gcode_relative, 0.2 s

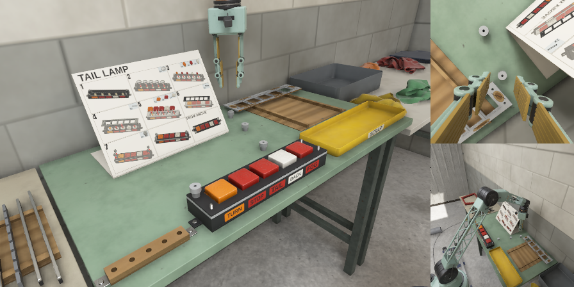R 769 -418 150, -1 1 -100, 100 2 -1, 48. Base. Camera 606 619 444, 19 -86 -46, -98 -19 -5

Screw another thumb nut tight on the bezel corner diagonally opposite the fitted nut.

G91 G1 X0.5 Y-8.9 Z-44.4
